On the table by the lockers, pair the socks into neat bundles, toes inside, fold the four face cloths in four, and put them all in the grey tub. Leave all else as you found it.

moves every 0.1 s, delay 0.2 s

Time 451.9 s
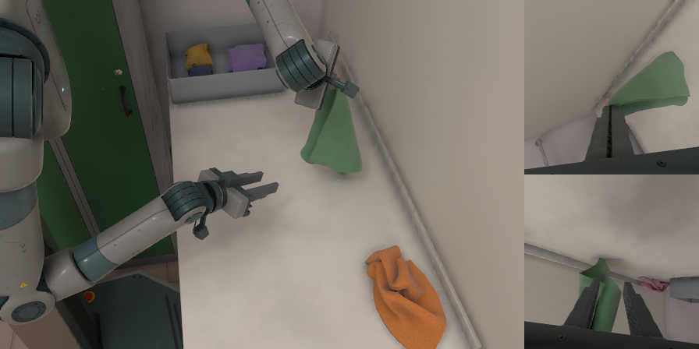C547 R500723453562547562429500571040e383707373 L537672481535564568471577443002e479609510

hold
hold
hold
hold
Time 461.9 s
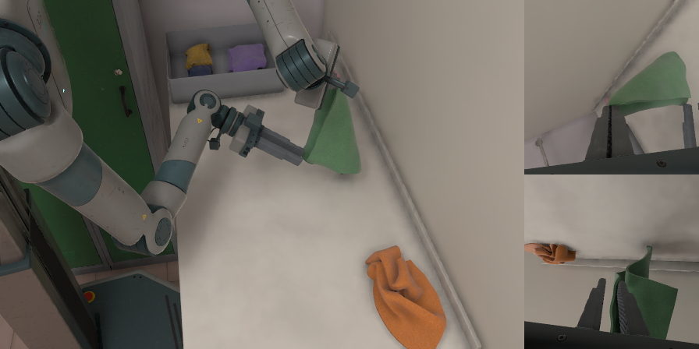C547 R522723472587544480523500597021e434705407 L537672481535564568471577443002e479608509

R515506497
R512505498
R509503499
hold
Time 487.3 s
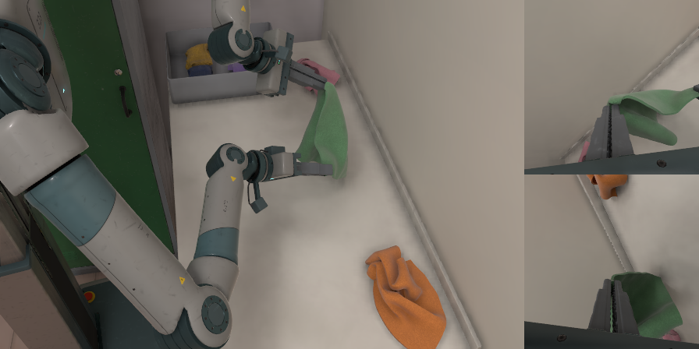C547 R535712451583543535445569547005e468683343 L531675483573561531482561423002e473578525

R497487486489492494500 L489500500514518505500e497504511
R497486485489491494500 L488500500513517504500e496505515
R497485484489491493500 L488501499513516504500e497509516
R497485484490491493500 L486501499512515503500e497511515
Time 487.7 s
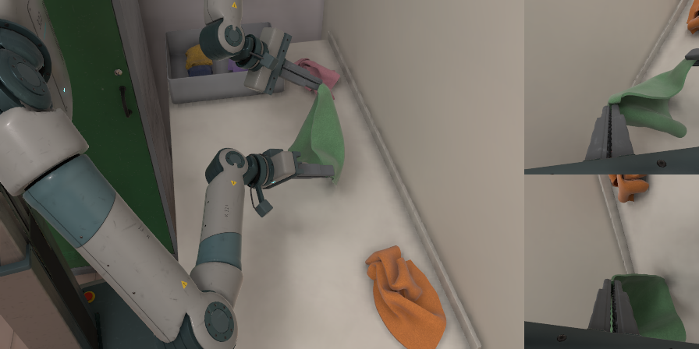C547 R535707446582542538446578531005e471675335 L528675483576561524461571442002e472578531

R497484483490492493500 L486500499512514503500e498507510
R496482482490492493500 L484500498512514502500e498507510
R493479479489493492500 L481502497511513502500e499511508
R488476477489493491500 L477505497510512501500e500512505
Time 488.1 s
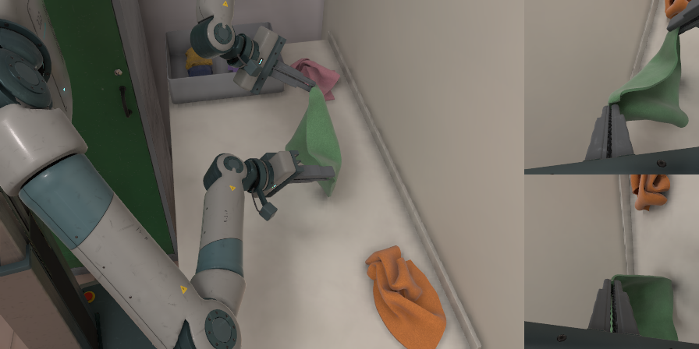C547 R534702440582541541450585516005e472668327 L524675482577560520450577460002e471581535

R484470473488494489500 L471508495510511500500e503515501
R480466470489495488500 L467510494510511499500e504524501
R478464470489497488500 L466511492509509499500e506526497
R478466472491498488500 L467511493508508499500
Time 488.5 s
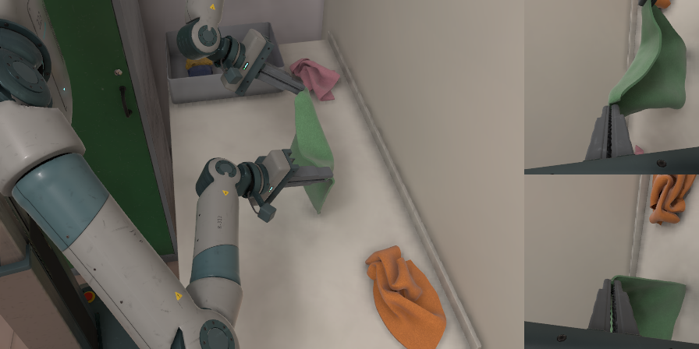C547 R531696433582539542456590502005e471662321 L518677481579559516445580475002e471584536

R482472478492498490500 L473508494506506499500
R486479483494498493500 L479506496505505499500
R492486491 L487503498
R495493496 L493502500
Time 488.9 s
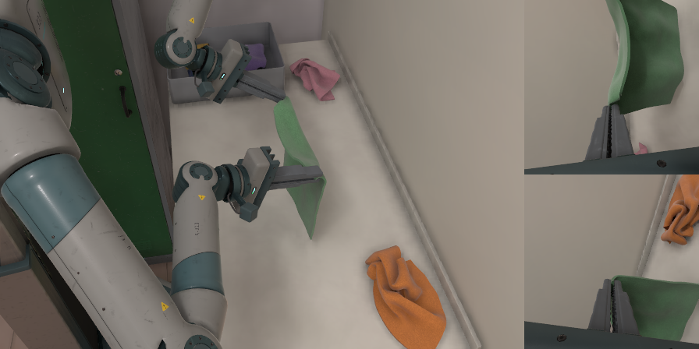C547 R524685424585533541468594490005e468655312 L508681479581557514444582488002e473591534

hold
R498498500500500499500
hold
hold
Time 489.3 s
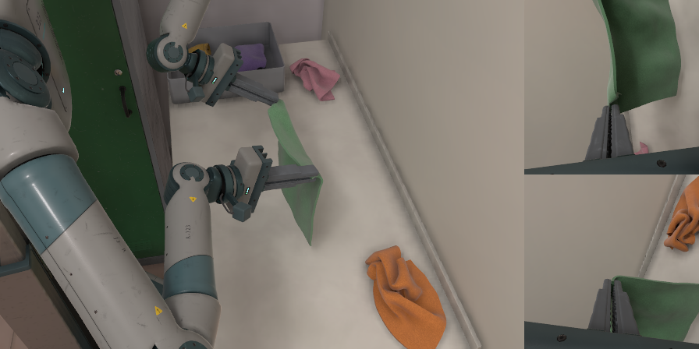C547 R522682421586532541471595487005e467653310 L505682478582556513444583491002e474593533

hold
R499499501
hold
R499499503 L498500502
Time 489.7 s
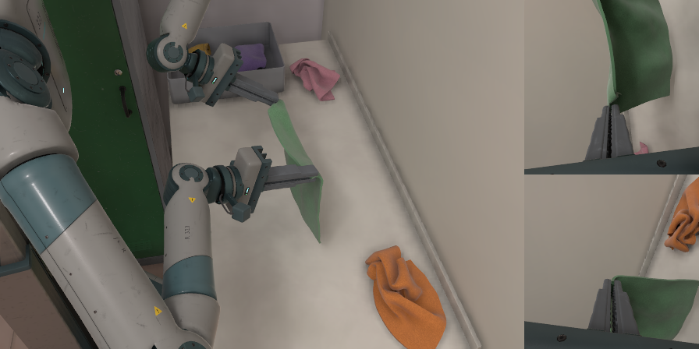C547 R522682421586531541472595487005e466653310 L505682478582556513444583491002e474593533

hold
hold
hold
hold
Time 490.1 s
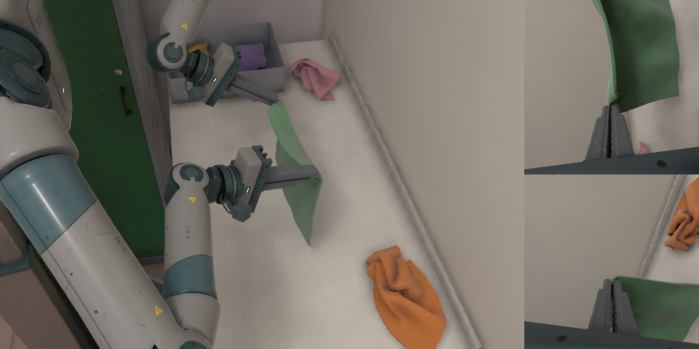C547 R522682422586531541472595487005e467653310 L505682479582556513444583491002e474593533

hold
hold
hold
hold
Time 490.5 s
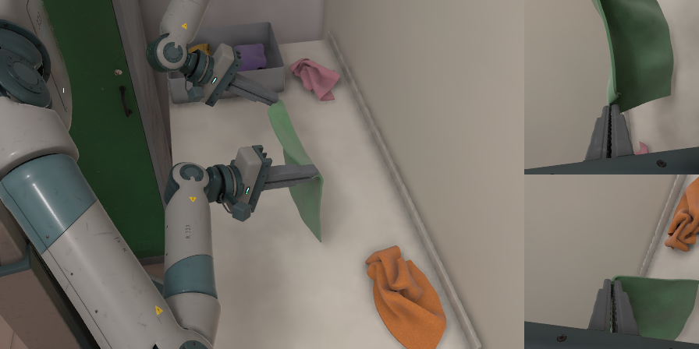C547 R522682422586531541472595487005e467653310 L504682479582556513444583491002e474593533

hold
hold
hold
hold
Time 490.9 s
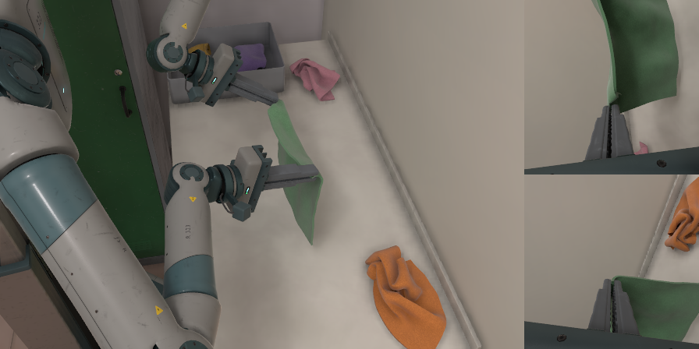C547 R522682422586531541472595487005e467653310 L504682479582556513444583491002e474593533

hold
hold
hold
hold
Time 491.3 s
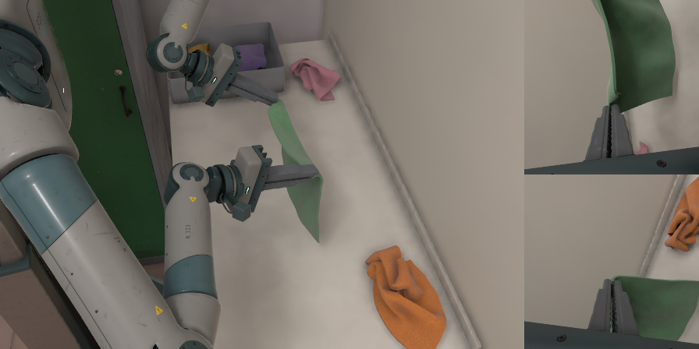C547 R522682422586531541472595487005e467653310 L504682479582556513444583491002e474593533

hold
hold
hold
hold
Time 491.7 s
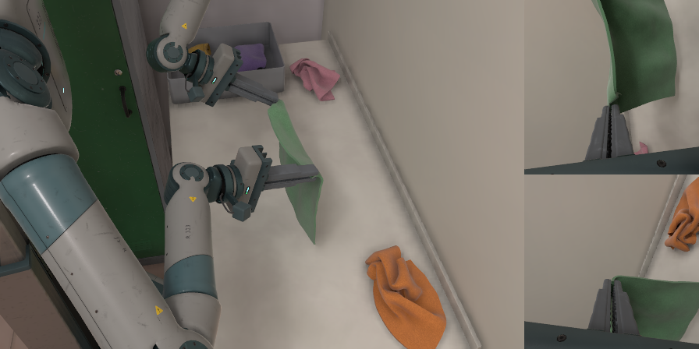C547 R522682422586531541472595487005e467653310 L504682479582556513444583491002e474593533

R501516499499500500500 L500516500
R506532499499500502500 L505532501e501533505
R519542504497500505500 L519541505e494551519
R533541510496500508500 L532542511e485558536
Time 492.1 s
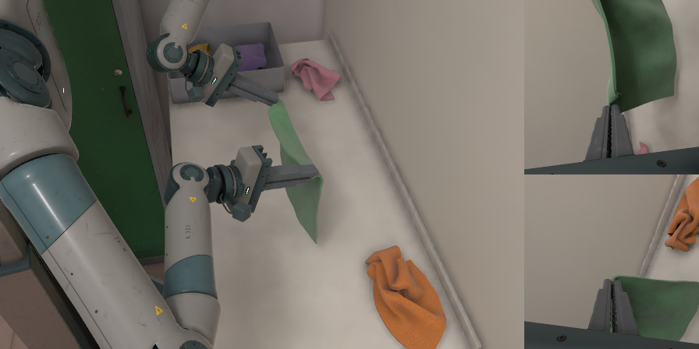C547 R522683422586531541472595487005e467654310 L505683479582556513444583491002e474594533

R540540515494500510500 L540541515e478562542
R541541516494500512500 L541542518e477558536
R538543515494500512500 L539543517e482549521
R536543512494500512500 L537544514e483546515
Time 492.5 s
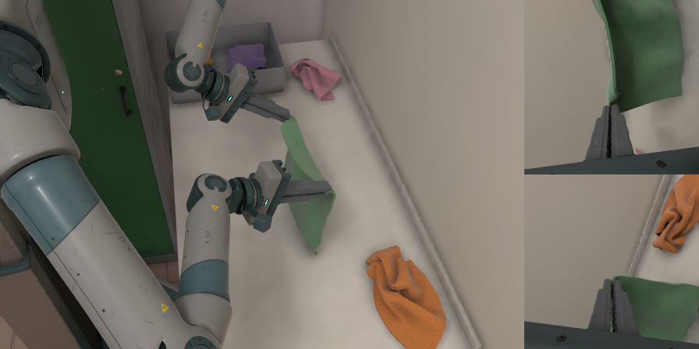C547 R532697423583539539465592483005e469656314 L513697480581557514444582491002e471612541

R535544511494500511500 L536545513500501500500e487539507
R535545512494500511500 L535546513500501502500
R535546513494500511500 L535546514499501506500
R535545513494500512500e525500536 L535546514498501510500
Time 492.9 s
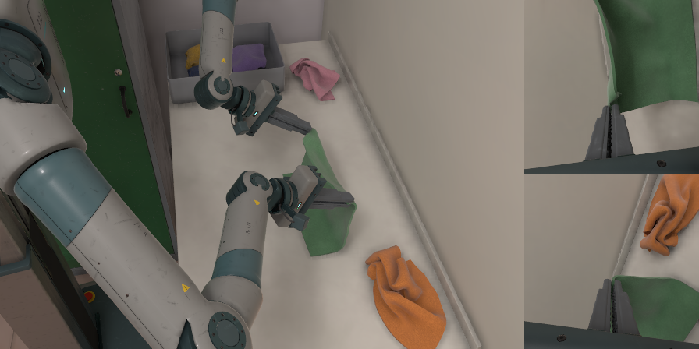C547 R545712428577552536453585478005e477657322 L527712485581557514444582491002e466628547

R535545513494500512500e526498539 L535546513497500513500
R533543512494500512500 L534542512496500514500
R523530508496500509500 L524529508497500510500
hold
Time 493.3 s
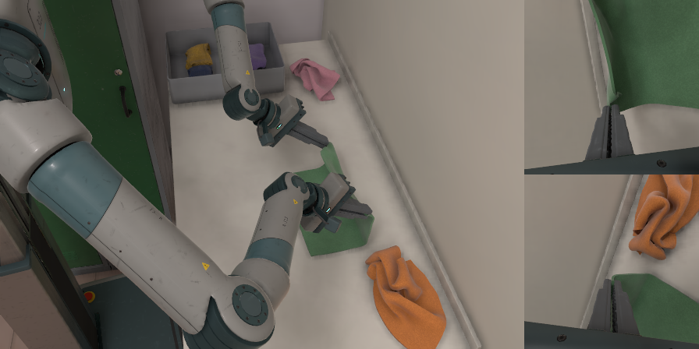C547 R557728431570564533442577473005e484658333 L539728489576564513437577491002e465634545

L503504501
R498499501499500501495
L498499500
hold
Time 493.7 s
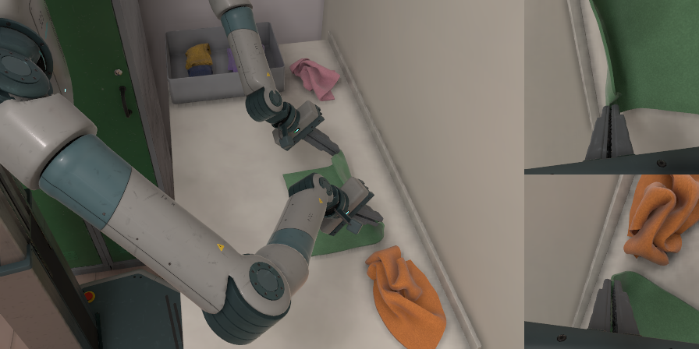C547 R563736433564570531436571470004e489657339 L545736491570570511430571489002e466635542

hold
hold
hold
hold
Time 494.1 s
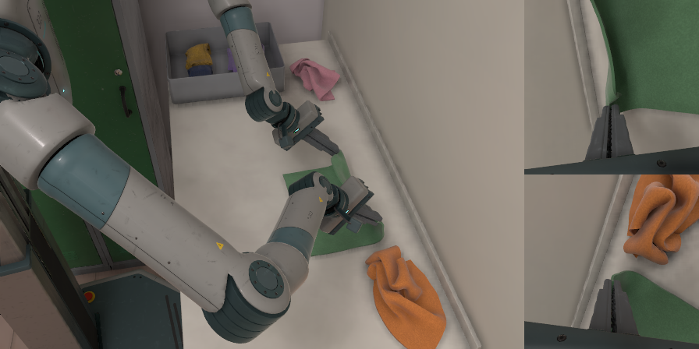C547 R563736433564571530436571470003e489657340 L545736491570571511430571489002e466635542

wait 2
R499499500
hold
R498499500
hold
R498499500
hold
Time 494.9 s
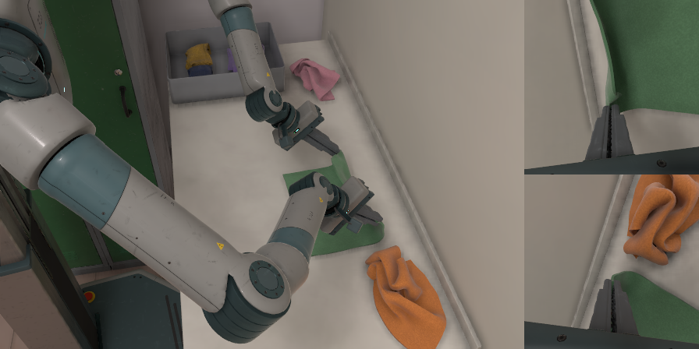C547 R563736433564571530436571470003e489657340 L545736491570571511430571489002e466635542

hold
R491495499500504500500 L493496499
R483492497500508500500 L487493498500499501500
R471491494500511499500 L479491496e500495504
R463492492500511498500 L473492495e500497503
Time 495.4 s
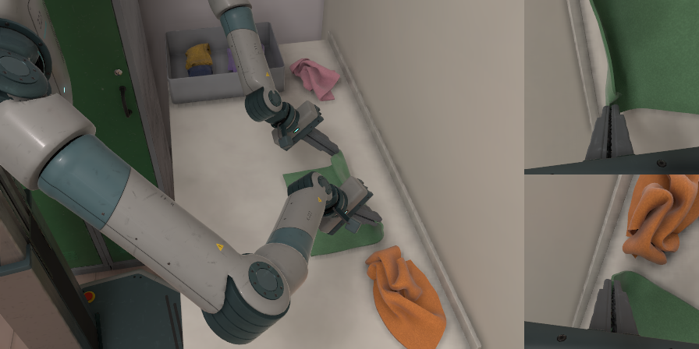C547 R562735433564571529435571471003e489657339 L545735491570571511430571489002e466635542

R459499491501509497500 L469499493500499500500e498503503
R458506491502505496500 L468507493500499501500e496509502
R459515491502502495500 L469516494e495515500
R460522491502501494500 L471522494499499502500e494519498
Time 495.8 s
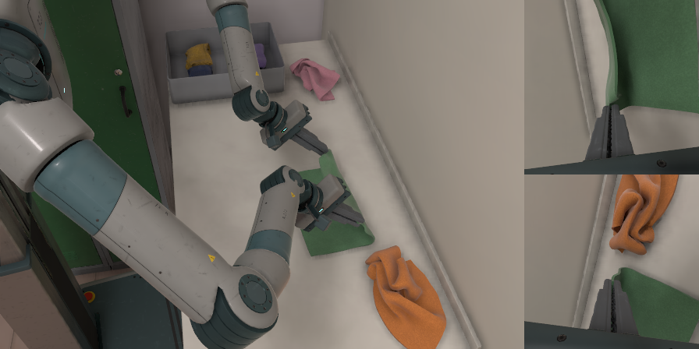C547 R549734430569569522434573480003e483663336 L535734488569571512430570488002e465635544

R461526491502500494500 L472526494499500502500e491525499
R463527492502500494500 L473527494e485533502
R467527493 L476527495500500502500e484533501
R472525495501500497500 L479525496499500502500e487527499
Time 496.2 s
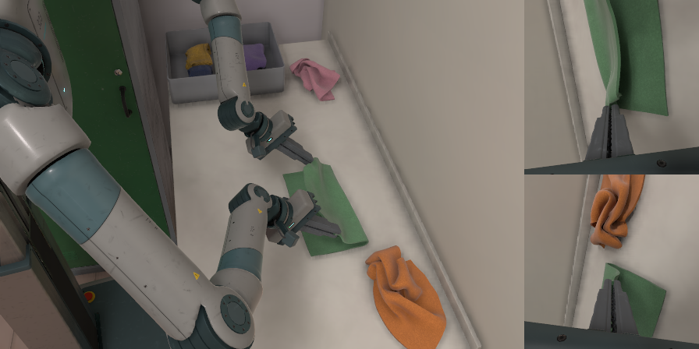C547 R538741428573564523439577481003e476669334 L527741487568572512429569487002e463639544

R479521496 L484521497
R485517497 L488517498499500502500
R491510498 L493510499
hold
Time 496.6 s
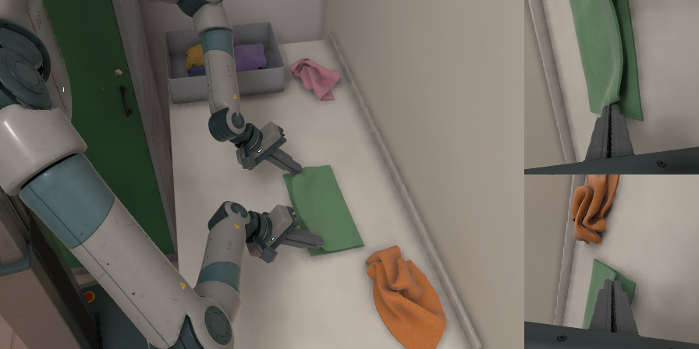C547 R529750426575562523441579482003e468675333 L520750486566574512427568487002e458650544

L498501500
R498499501
hold
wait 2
R498499500500500500515 L498499500500500500516
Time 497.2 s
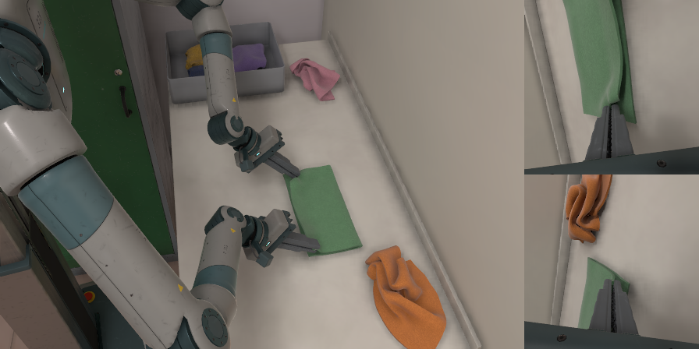C547 R528751426575562523441579482003e467676333 L519751485566574512427567487002e458651544

R497498500 L497499500
R496498499 L496498499
R496498499 L495498500
hold
R497499500 L497499500
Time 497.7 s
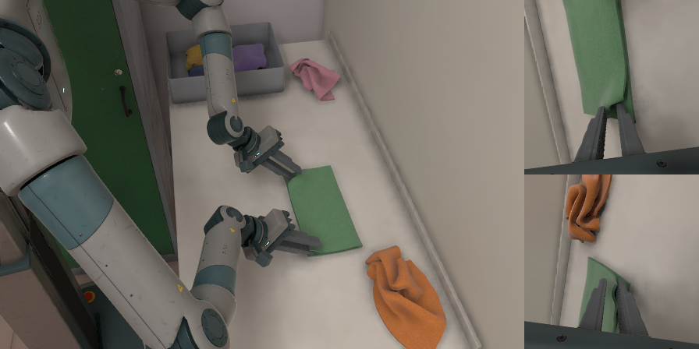C547 R527751426575562523441579482018e467676332 L519751485566575512427567487018e458651544

hold
hold
hold
R493496498 L492496499500500499500
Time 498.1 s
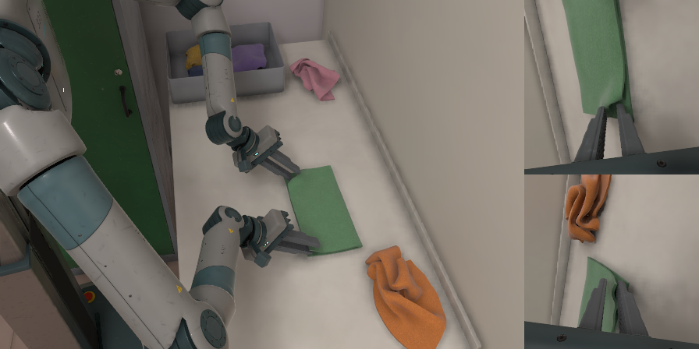C547 R527751425575562523441579482018e467676332 L518751485566575512427567487018e458651544

R487492496500500500506 L486493497500500498505
R485485495 L479487495
R486478495499500502509 L477481493501500499509e501496503
R490470495498500505500 L478476491500499500500e504492501
R494465495497500508506 L481474490500498501506
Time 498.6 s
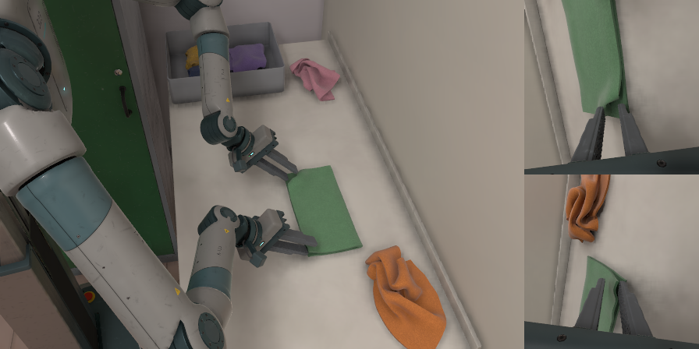C547 R523748424575562523441578482032e466675329 L514749484567574512428568487032e457651545

R497462495496500511500e522473493 L486474490500497502500
R499462495496500512500e524471494 L490475491500496503500
R499466496496500511503e522473497 L494478493499497503500
R499472497497500509500e517479498 L496482495499497503500
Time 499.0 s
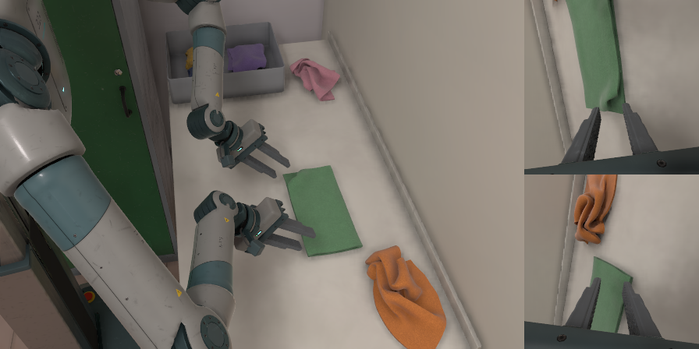C547 R521739423570568522435573480038e470670327 L508741481566574513427567486037e459648545

R498482498e511487500
L498494499500499501503
R498496500499500501500
hold
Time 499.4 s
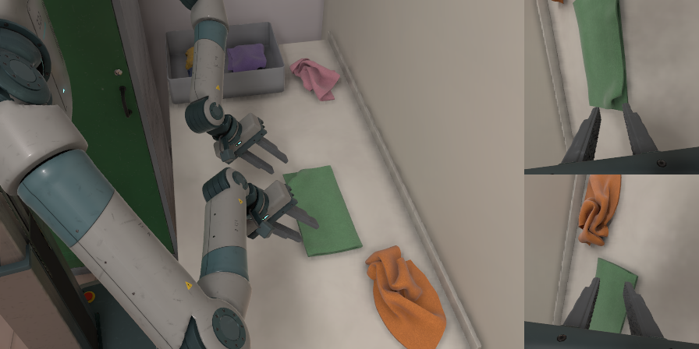C547 R521729421562576519427565478041e475662325 L507736479563576514426564483037e460645545

hold
hold
hold
hold
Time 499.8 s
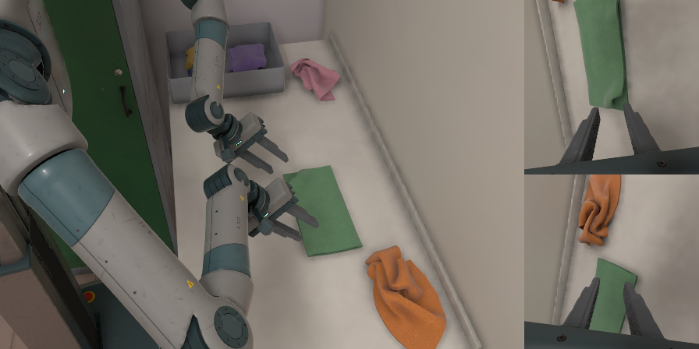C547 R521729421561577519427564477041e476661325 L507735479562577515425564483040e461645544

R502499501498498502500 L499499499498498500500
R505498503495496504503 L498498498497496501503
R509498505492492507500 L498497496494492501500
R512498508489489509504 L498496495493489501500
R513497509488487511500 L498496494491487501500
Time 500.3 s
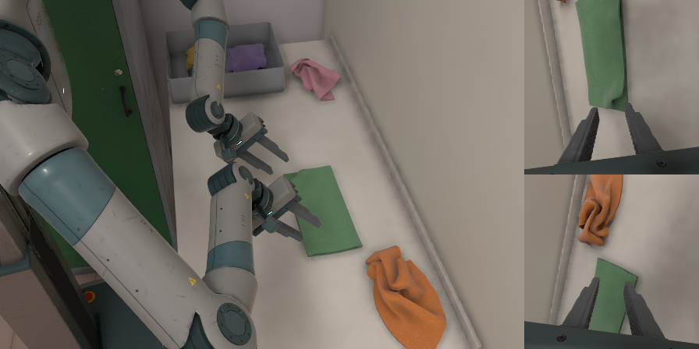C547 R522729421559579518426561473044e477660326 L507735478562577515425563479043e461645544

R514497511487486511500 L498496493491487501505
R513497512488485511500 L498496493491486501500
R513497513488484510504 L499496492491486501500e499506495
R512497513489484509500 L499497492491486502500
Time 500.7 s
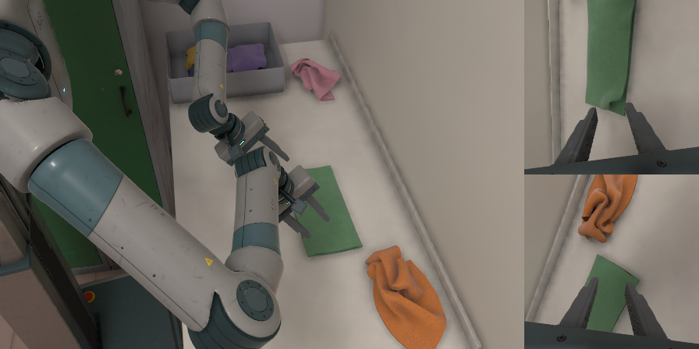C547 R528728425544588514425545452046e487653332 L507734476558580516429559461048e459649543

R512497514489483509500 L501498491491486502504
R513499514490483508500 L501499491491486501500
R513500516490482508504 L502499491490486501500
R513501519491482508500 L502500491490486501500
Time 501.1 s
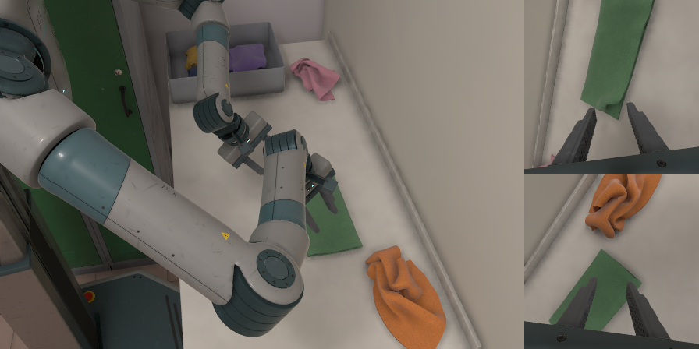C547 R532728428534594511430532436050e493649338 L507733473553583517435553446052e459650542

R512500522491481508500 L503499491490486501503
R511501523492480508500 L503500490491486501500
R511502524493479508504 L504500490491486501500
R510503524494479508500 L504500489491485501500
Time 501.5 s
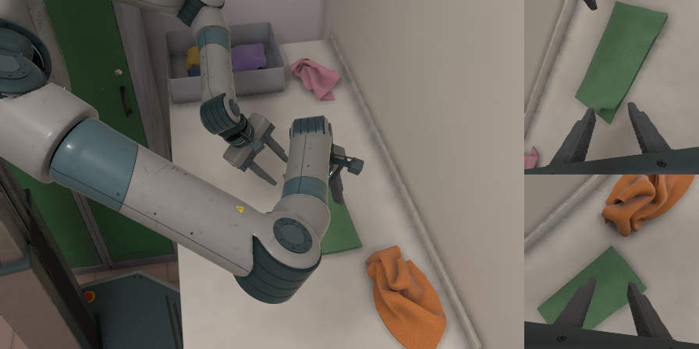C547 R537729434522597507443518420054e500645348 L508733470549586516444545431055e458654540

R509504525494480508500 L504501489490485501504e500508491
R507504524495480507500 L504501490490485501500
R505504523496481506504 L505501491490485501500
R504504522497482504500 L505502491490484502500
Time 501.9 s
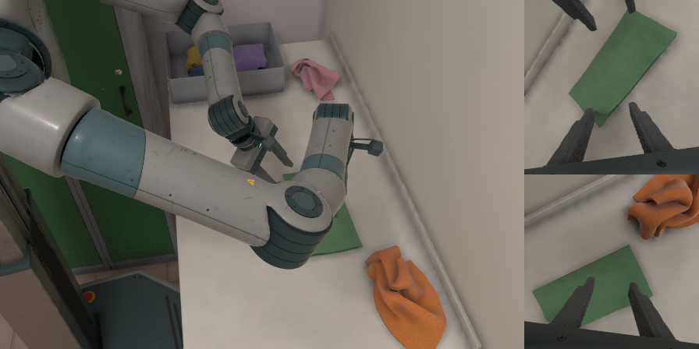C547 R541731442511599504463508407058e504643360 L510734466545588515456536418059e457658537

R502505521498483503500 L504503491490483502504
R501507520498483503500 L505504491490482502500
R501508519498484503504 L506504492490482502500
R500509519499484503500 L507506492490482503500
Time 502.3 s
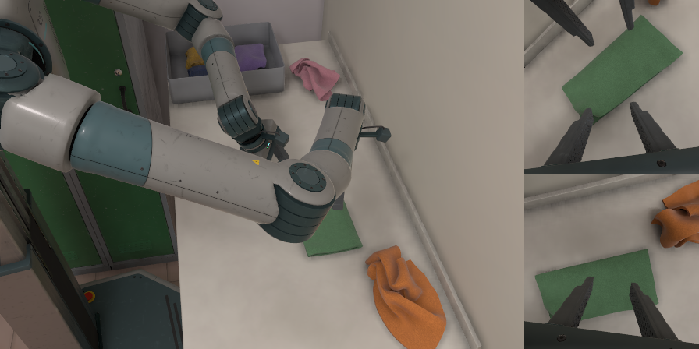C547 R543733449505600502483503402062e507643371 L512735463540591513472525407063e457661534

R500510518499485503500 L508507493490482503504
R499512518499486503500 L508509493490481503500
R498512518499486503503 L508510493490481503500
R497512517499487503500 L507510494491481503500
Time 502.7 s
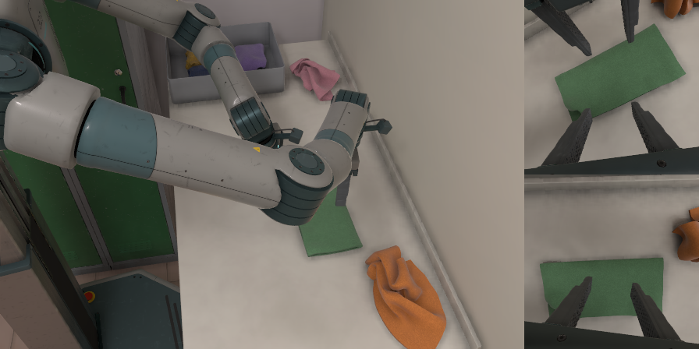C547 R543736455501600501501501400066e507644380 L514737460534594510492514401067e455665530

R496511514499489502500 L507509496492483503500e499506489
R496509511500492501500 L506506497493486502500
R497506509500494501500 L504505497495490501503
R498503505 L501503498497494501500
